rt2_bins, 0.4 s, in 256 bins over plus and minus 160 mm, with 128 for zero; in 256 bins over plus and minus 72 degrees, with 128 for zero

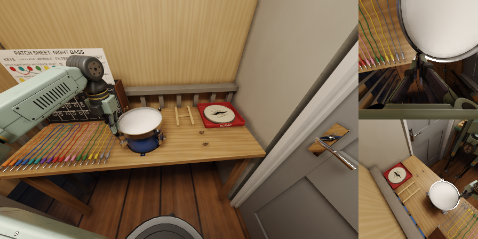R 679 143 181, 0 0 -100, -39 -92 0, 3. Head -16 39. Camera 238 -24 533, 75 -21 -63, -28 -96 0

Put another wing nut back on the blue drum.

0 128 128 128 128 128 96 216 128 128
